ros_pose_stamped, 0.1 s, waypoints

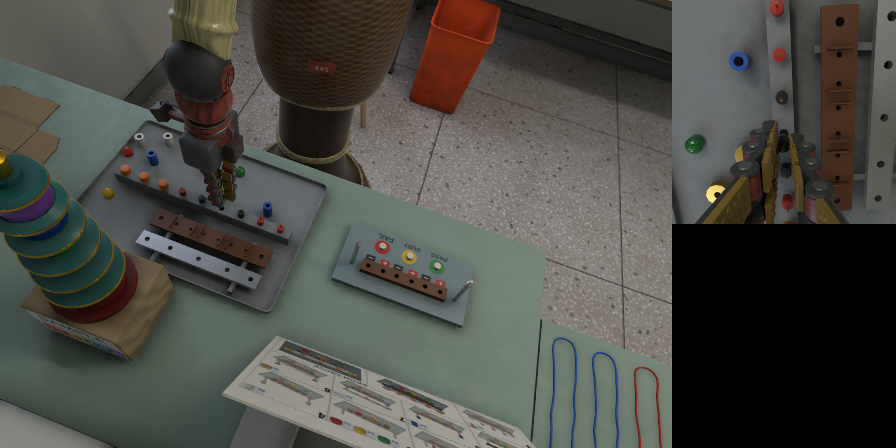R 563 -153 77, -1 0 -100, 96 -28 -1, 9. Base. Camera 1016 -1 743, -53 8 -84, -6 99 13
pose: {position: {x: 0.5629, y: -0.1533, z: 0.0768}, orientation: {x: -0.801, y: -0.599, z: 0.002, w: 0.002}}
gripper: {position: 0.0093}
base: {forward: 0.0000, left: 0.0000, turn_left: 0.000}

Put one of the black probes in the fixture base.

pose: {position: {x: 0.5674, y: -0.1381, z: 0.1177}, orientation: {x: -0.804, y: -0.594, z: 0.001, w: 0.001}}
gripper: {position: 0.0002}
base: {forward: 0.0006, left: 0.0006, turn_left: 0.000}
